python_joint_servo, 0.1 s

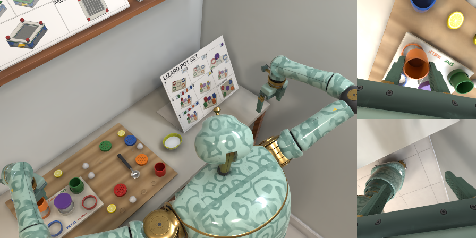R joints 40 130 -26 123 152 -94 39, 304 -457 185, -1 1 -100, 0 -100 -1, 110. L joints 102 73 -84 81 130 -120 74, 497 522 89, 1 0 -100, 43 -90 0, 45. Torso joints 258. Base. Camera -231 405 1199, 52 -37 -77, -58 -81 0
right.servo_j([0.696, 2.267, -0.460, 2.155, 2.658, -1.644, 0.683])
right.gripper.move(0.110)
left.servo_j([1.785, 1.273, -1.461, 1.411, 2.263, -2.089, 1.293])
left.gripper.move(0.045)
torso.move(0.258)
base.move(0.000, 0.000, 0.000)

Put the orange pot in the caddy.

left.servo_j([1.785, 1.289, -1.459, 1.414, 2.265, -2.096, 1.284])
left.gripper.move(0.035)
